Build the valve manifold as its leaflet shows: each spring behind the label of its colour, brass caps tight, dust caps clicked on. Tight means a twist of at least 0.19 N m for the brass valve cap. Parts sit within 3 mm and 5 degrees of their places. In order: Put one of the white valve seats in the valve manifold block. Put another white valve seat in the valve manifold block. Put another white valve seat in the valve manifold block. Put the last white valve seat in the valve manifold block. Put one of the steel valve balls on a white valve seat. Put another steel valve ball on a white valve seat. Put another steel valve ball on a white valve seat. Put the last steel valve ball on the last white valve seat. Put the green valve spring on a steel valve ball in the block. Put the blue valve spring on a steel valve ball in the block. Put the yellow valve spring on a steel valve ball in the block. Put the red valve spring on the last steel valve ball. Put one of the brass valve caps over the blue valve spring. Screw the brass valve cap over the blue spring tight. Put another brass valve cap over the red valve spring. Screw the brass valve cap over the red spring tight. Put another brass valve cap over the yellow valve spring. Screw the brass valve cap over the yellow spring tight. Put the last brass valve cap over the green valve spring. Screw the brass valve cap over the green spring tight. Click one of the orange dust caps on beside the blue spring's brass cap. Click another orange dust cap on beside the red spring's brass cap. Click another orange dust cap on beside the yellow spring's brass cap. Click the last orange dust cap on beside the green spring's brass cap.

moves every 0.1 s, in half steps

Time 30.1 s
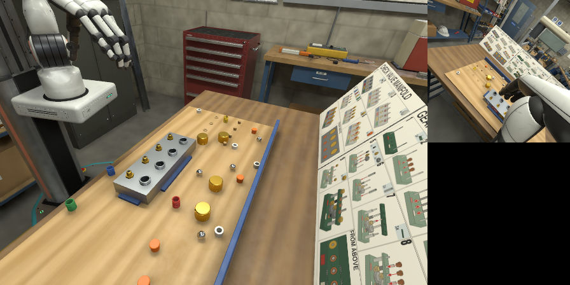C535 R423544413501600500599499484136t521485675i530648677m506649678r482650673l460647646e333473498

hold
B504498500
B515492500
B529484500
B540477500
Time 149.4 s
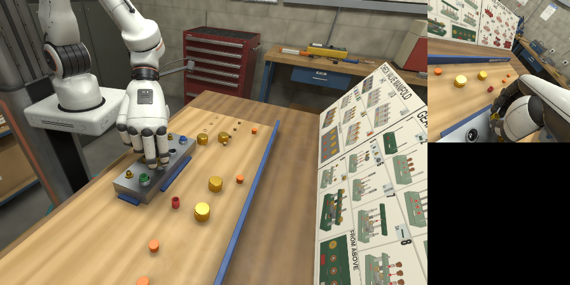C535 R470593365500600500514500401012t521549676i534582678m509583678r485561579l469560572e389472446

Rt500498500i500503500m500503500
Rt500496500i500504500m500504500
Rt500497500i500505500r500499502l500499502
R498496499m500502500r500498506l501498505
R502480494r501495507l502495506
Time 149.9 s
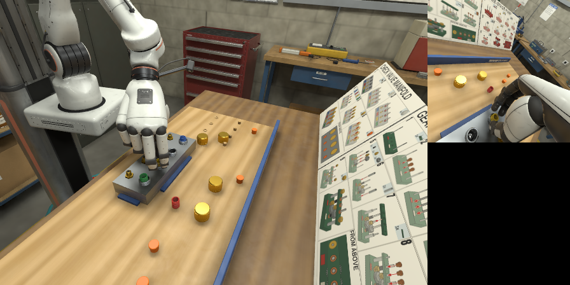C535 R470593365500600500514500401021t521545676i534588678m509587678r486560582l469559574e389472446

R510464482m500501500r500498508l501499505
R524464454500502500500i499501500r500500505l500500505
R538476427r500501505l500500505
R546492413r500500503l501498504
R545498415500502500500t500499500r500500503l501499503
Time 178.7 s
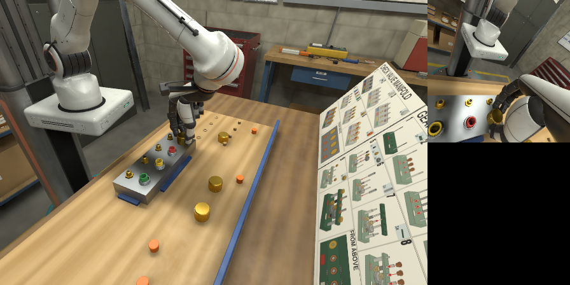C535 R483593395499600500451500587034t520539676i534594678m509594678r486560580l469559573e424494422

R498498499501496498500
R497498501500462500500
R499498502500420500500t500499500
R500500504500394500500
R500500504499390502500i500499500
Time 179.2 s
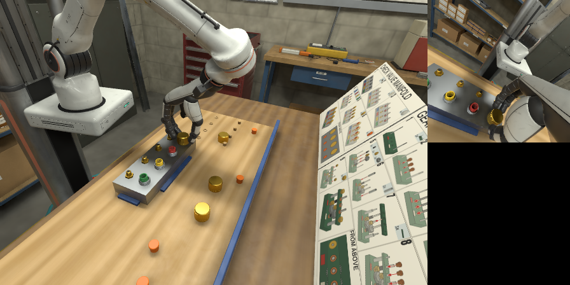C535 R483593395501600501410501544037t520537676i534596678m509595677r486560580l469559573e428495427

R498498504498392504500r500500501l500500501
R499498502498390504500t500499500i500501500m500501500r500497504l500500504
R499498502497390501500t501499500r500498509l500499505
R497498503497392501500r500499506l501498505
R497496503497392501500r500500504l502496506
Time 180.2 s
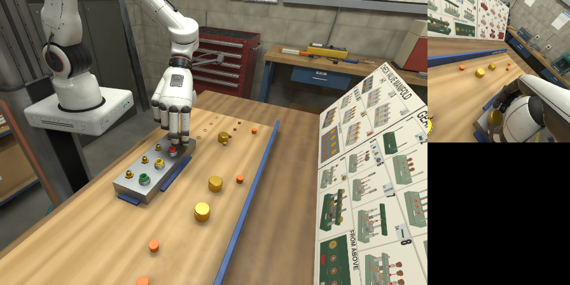C535 R483594394499600501491501400039t521536676i534597678m509596678r486557592l470555584e397473450

R497498503499410497500
R497496503501420498500
R497496501501428498500t500499500
R496496498499446497500t500503500i500496500m500496500
R496496498500472496500
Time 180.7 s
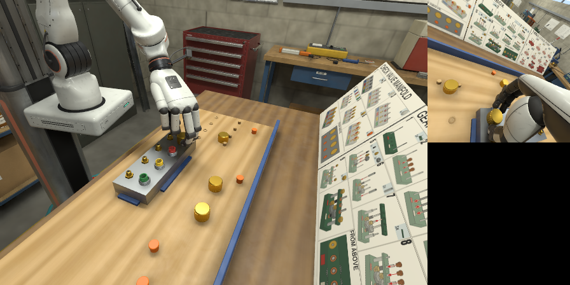C535 R482593394499600500560501420036t521537676i534595678m509594678r486557593l470555585e382470453

Ri500496500m500496500
R500498500501498498500t500503500i500501500m500496500
R500500500500500500500t500498500i499500500m500501500
Rt500504499i499497499m500498499r500500499l501500499
Rt501507499i499495499m500497499r500500496l501501496
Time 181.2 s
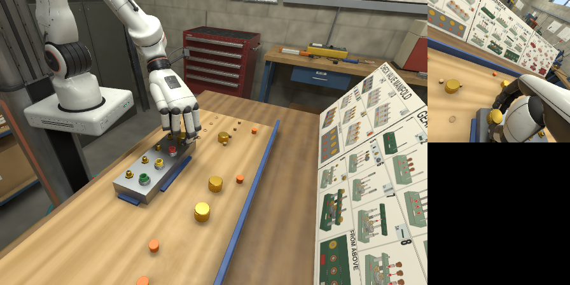C535 R482593394500600500561500421034t521538676i533594678m509593678r486557593l470555584e381470453

R497500501500518500500t500505499i500496499m500497499
R499498502500544500500t501506499r500500496l501501496
R500498500498562499500t501507499i500495499m500497499r500500496l501501497
R500500500498574499500t501509498i499494499m500495498r500500496l501501497
R501498498499586502500t502510498r500501496l500501497
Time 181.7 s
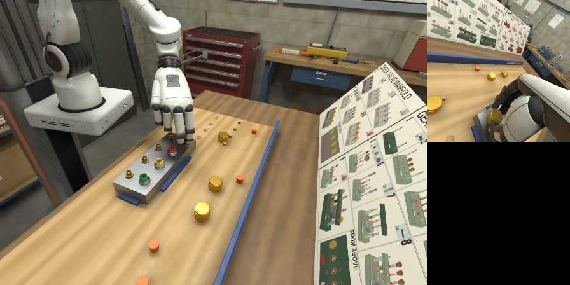C535 R482593394501600500516500401031t521540676i534592678m509591677r486557586l470557578e388471452

R503500499499596502500t502512497i499494498m500494498r499501496l500500497
R503500499499604502500t502513497m500496499r499501496l500500497
R503500499499606502500t503515497i499493499m500494499r499501496l500501497
R503500499501608503500i499493499l500501497
R501500498502608501500r500502498l500501498
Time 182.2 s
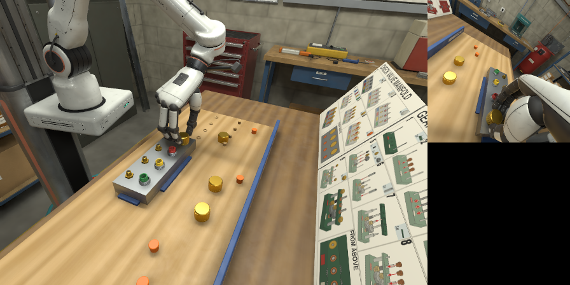C535 R482593395500600499433500425030t520540676i534591678m509591678r486559581l469559574e413479446

R501500498502608501500
R502500496502608501500
R502502496503608499500t504515496r499502499
R500502496501610498500
R500500496501608498500
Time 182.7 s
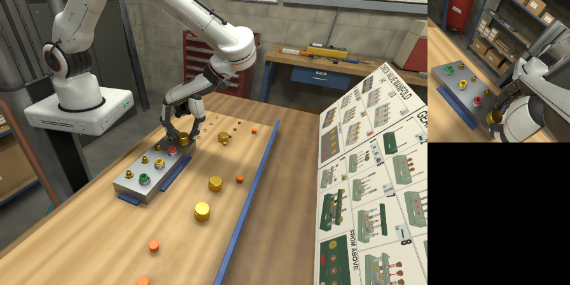C535 R483593395499600499401500517030t520540676i534592678m509591678r485561579l469559572e428493433

R500500496501610498500
R498500495502610496500
R497500497502596496500t503509498i499495499m500496499
R497498497502556496500t500502500i500499500m500499500
R497498497500522496500t500499500i500501500m500501500
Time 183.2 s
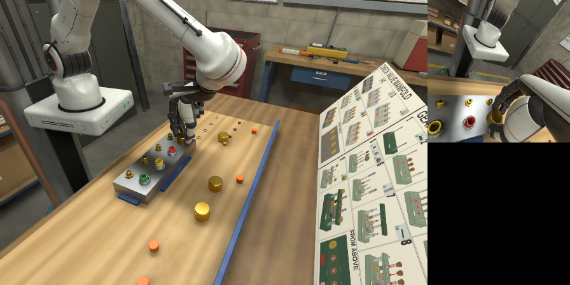C535 R483593395498600500450499586031t520539677i534592678m509592678r485561579l469559572e425495422

R497500497500504496500t500499500i500502500m500501500
Rt501498500i500502500m500502500
Rt500498500i500502500m500502500
R497498501501486498500t500497500i500503500m500503500
R497498501501444498500t500498500
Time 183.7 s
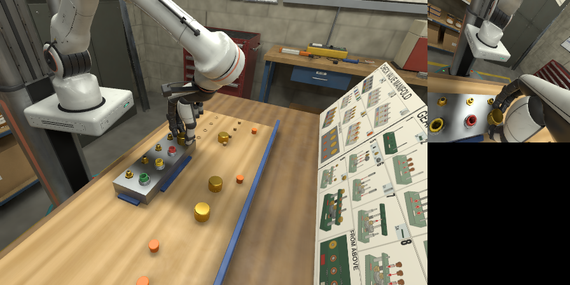C535 R483593394500600500447500585037t520537676i534596679m509595678r485561579l469559572e425494423

R499498502500408500500m500501499
R500498504499394502500r501500500l499500500
R500498504498390504500m500501500r501498506l500498505
R498498504498392504500t501500500r501498505l500498504
R498500504498390504500r500497509l501498508
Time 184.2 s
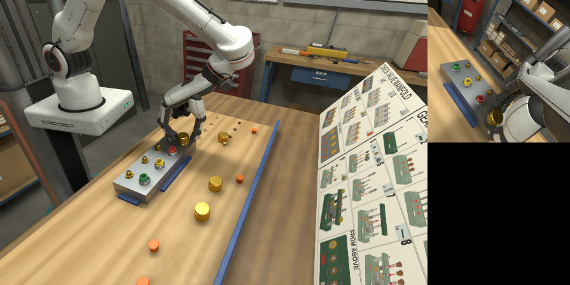C535 R483593395501600501400501507040t520536676i534597679m509597678r486559584l468557576e427492434

R499498502499390502500r499498507l501500505
R499496502497392501500r499499507l501501504
R497496501497392501500r500500503l501500502
R497498503498390499500r500500503l501500502
R497498503500390500500
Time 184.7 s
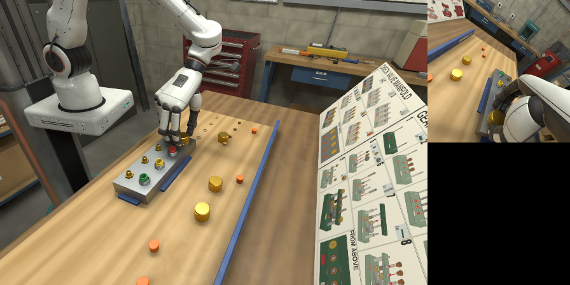C535 R483594394500600501443500418040t521536676i534597679m509597678r486557592l469557582e411479447

R497496503498394499500l500499502
R497496503498398499500l500499501
R497498503501404498500i499499499
R497498501501414498500l501499501
R497496501500422496500
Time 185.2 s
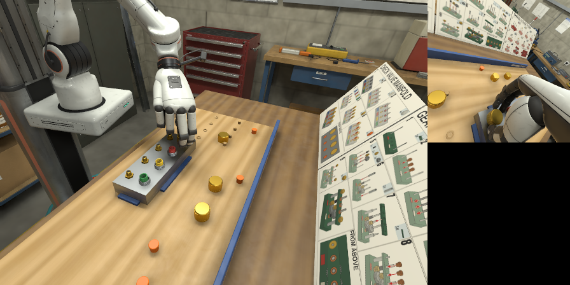C535 R482594394498600500538501408040t521536676i533596678m509597678r486557594l470556584e388471452

R497496501500432496500t500502500i500498500m500497500
R496496500501456498500t500505500i500497500m500494500
R498498499501482498500i500497500
R501498498t500504500i500501500m500494500
Rt500502499i500499500m500498499
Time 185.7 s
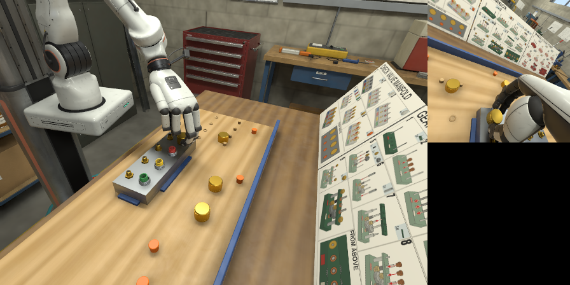C535 R482594394499600500562501421033t521539677i533594678m509592679r486557594l470555585e382470453

Rt501508498i500497499m500497498r500500497l500501498
Rt501513497i499494499m499495497r500500496l501500496
R500498500501506498500t501511498i499496499r500500496l501501496
R499498502500528500500t501514497i499495499m500494498r500500496l501501496
R500498500498552499500t502517495i499493498m500492497r500500496l501501496
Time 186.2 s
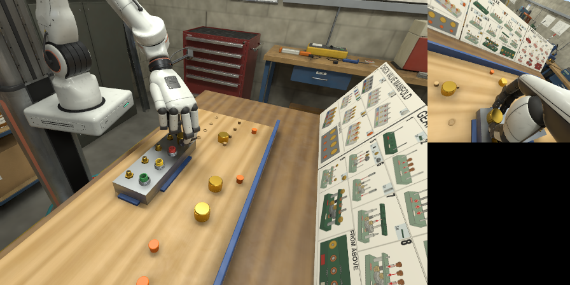C535 R482594394500600501550501413030t521541676i533593678m509592678r486557588l470557580e382470453

R500498500498568499500t502518495i499492498r500501496
R501498498499580502500t502521494i499491498m500490497r500501496l500501497
R503498499499592502500t502523493i499490497m500489496r500501496l500501497
R503498499499600502500m499490496r500501496l500501497
R501498498499604502500t503523493m499490496r500501496l500501497
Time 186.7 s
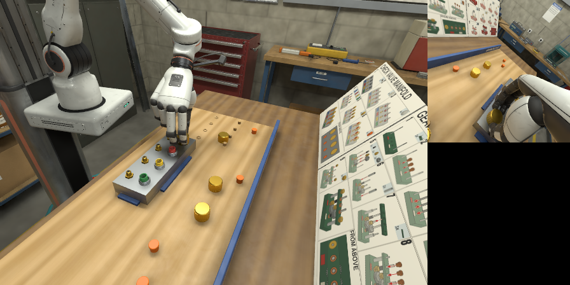C535 R482594395501600500480500402029t520541676i534592677m509591677r486558583l470558575e399474450

R501498498499604502500
R501498498499602502500r499502498l500501498
R502498496502604501500
R500498496502604501500
R500498496502604501500
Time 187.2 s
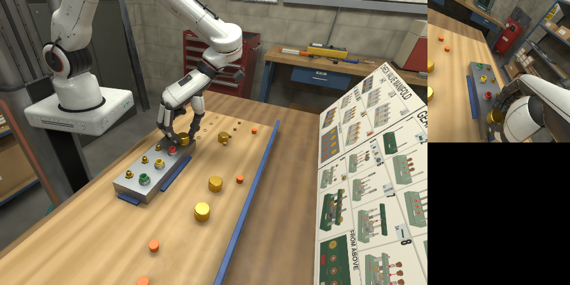C535 R483594395500600499405500470029t520541676i534592677m508591678r486560580l469559572e422486441

R499498497500602500500
R499498497501602498500
R497498497501602498500
R497496497501602498500
R497496497502598496500t507523493r500501499
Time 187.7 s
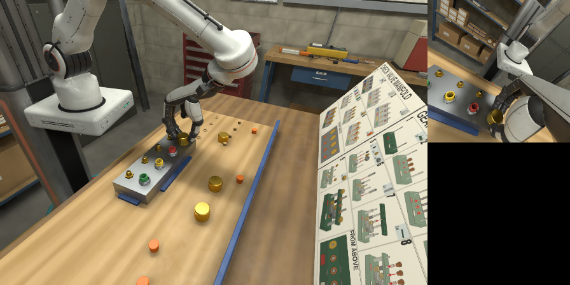C535 R483594395499600499420500560028t516542676i534592677m509592678r486560580l469559572e429495428

R498496499503566497500
R496496498503526497500t512522494
hold
hold
R498496499501492498500t507512497i498495499m500494498
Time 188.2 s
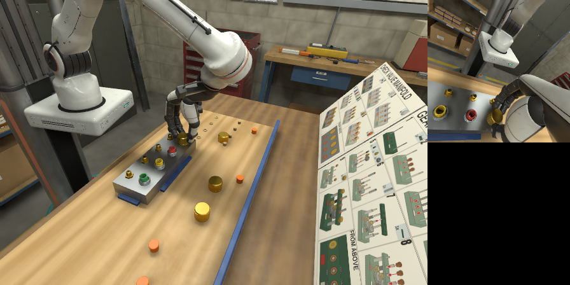C535 R483594395499600500432499573028t515543675i534592677m509592678r486561579l469559572e427495424

R498496499500482500500t501501500i500499500m500499500
R497496501498482499500t499499500i500501500m500501500
R496496498498486499500t499499500i500501500m500502500
R496498498500490500500t499499500i500502500m500502500
R498496499500492500500t500498500i500502500m500502500
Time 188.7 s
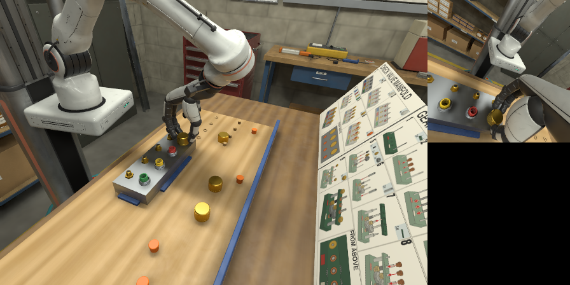C535 R483593394500600500423500563033t515540676i534595677m508595678r486561579l469559572e428495426

R500486500500486500500
R501474498500474500500i500499499m500501499
R506472492500452500500
R510480487499432502500t501497500i500501500m500503500r500499502l500499502
R512486483499424502500t504497500i500503501r500499505l501498505
